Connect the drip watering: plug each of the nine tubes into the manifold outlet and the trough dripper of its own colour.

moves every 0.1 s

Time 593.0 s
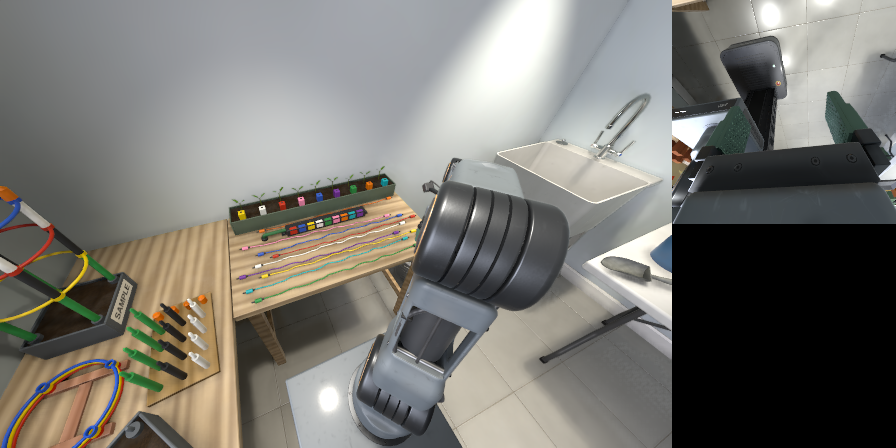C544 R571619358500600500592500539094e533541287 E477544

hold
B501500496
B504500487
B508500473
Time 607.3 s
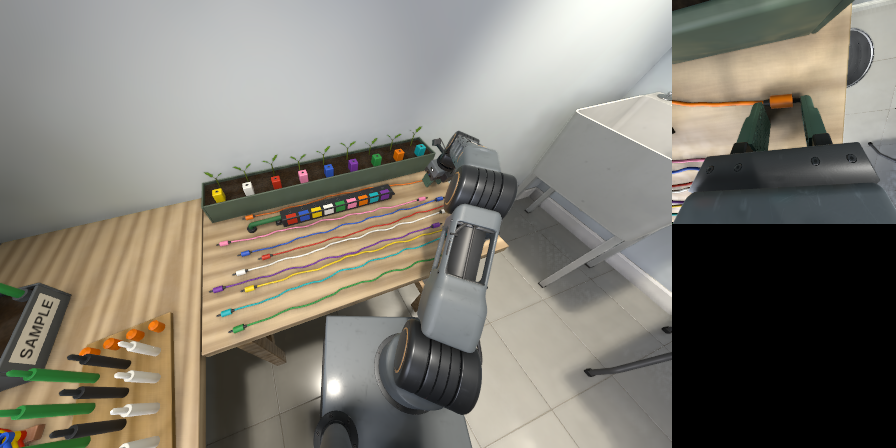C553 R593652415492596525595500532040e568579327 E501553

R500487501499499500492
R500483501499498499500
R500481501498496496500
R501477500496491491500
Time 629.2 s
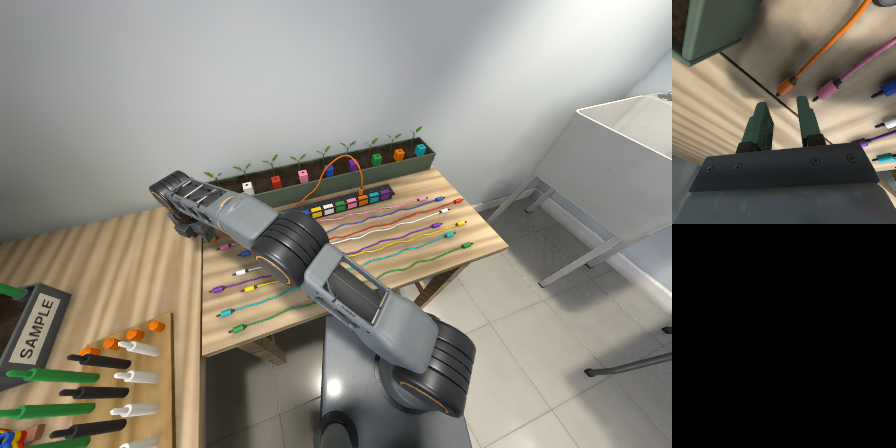C553 R403641347482598506592519467032e483581300 E501553

R499488501490513511500
R499489501490513510500
R500488501490513510500
R501488500490513510500
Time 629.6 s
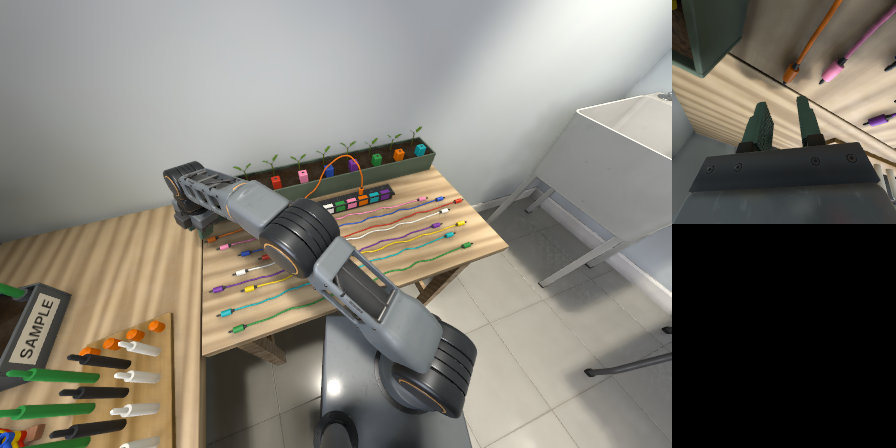C553 R403636347468595497581526446032e487576301 E501553

R502489500490513510500
R504490501490513510500
R505491500490513510500
R507494499490513510500
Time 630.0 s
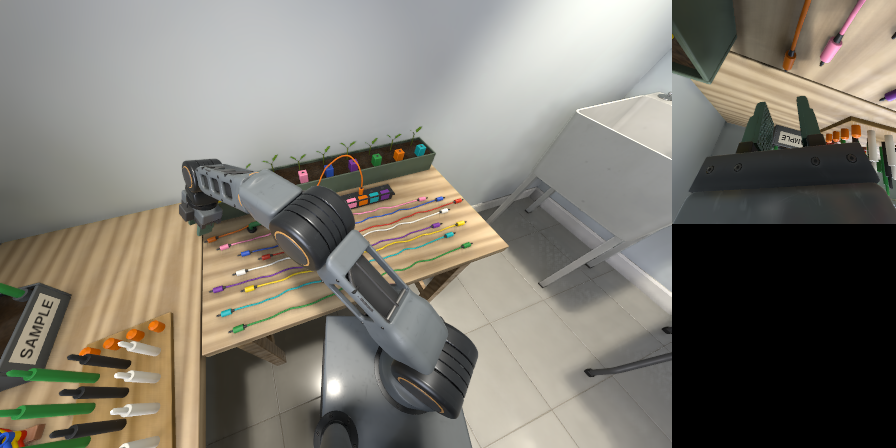C553 R404632347453588491565527429032e493570301 E501553

R507499499490513510500
R507502500490513511500
R507504501490513511500
R506506500490513510500
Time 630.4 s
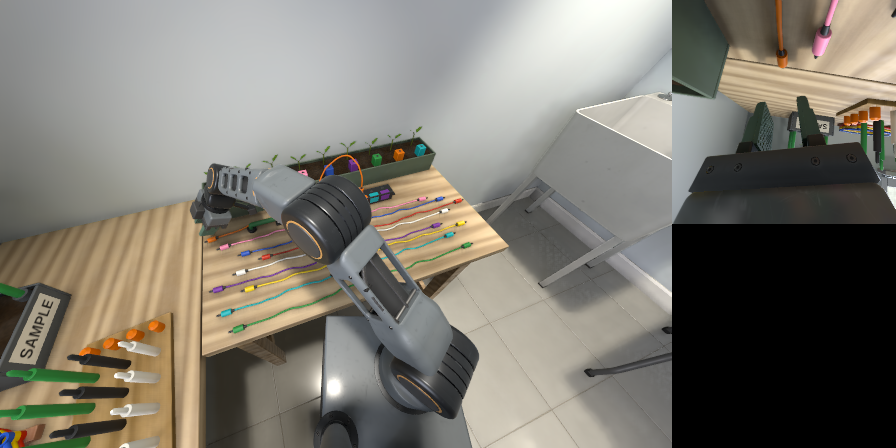C553 R407633347439578489546524414032e498564301 E501553

R504506501490513510500
R503507501490513510500
R503508502490513510500
R502508502490513510500
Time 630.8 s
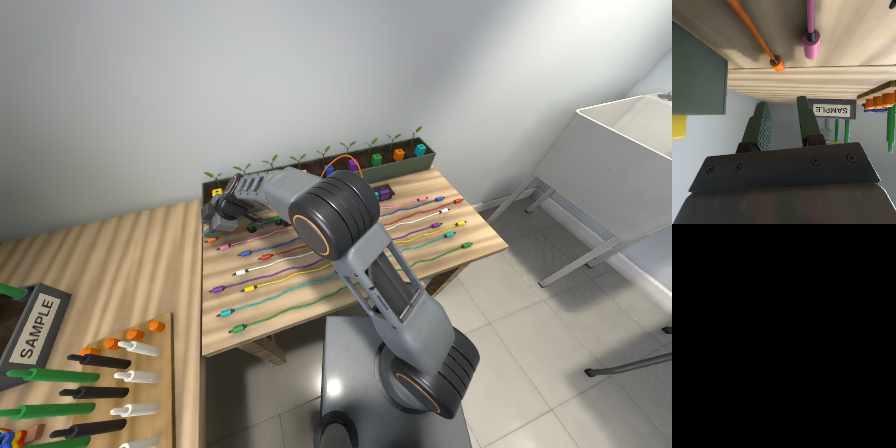C553 R409636347428569491528518406032e501562301 E501553

R502508502490513510500
R502507502490513510500
R502506502491513510500
R501505503492512509500
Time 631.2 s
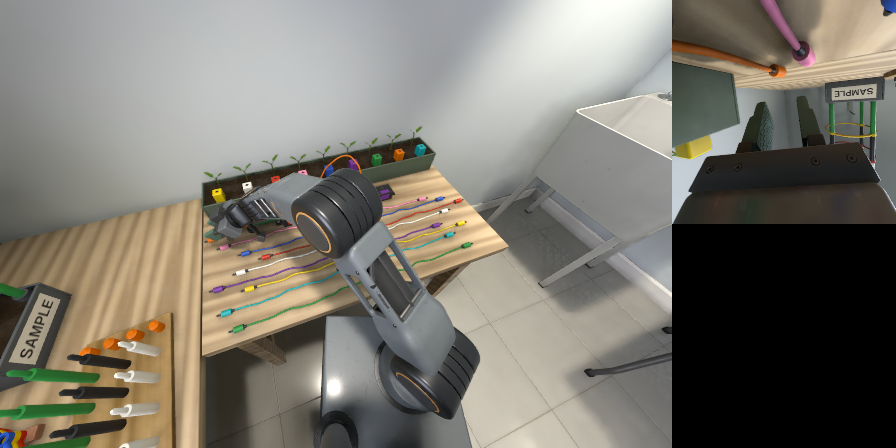C553 R410639348417555498505505400032e501562302 E501553

R501503502493510508500
R500502501495505505500
R500500501498502502500
R500500501
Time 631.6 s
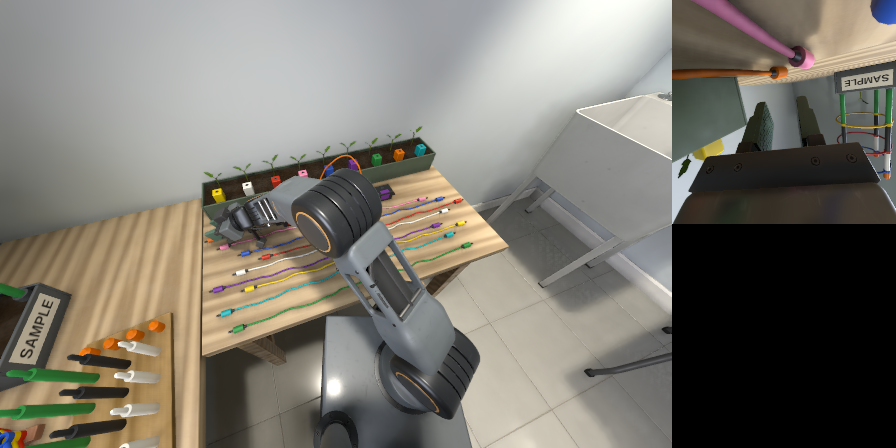C553 R410640349414550501498500400032e501563302 E501553

hold
R499501499500498500491
R493504499501492498500
R487508500501486496500
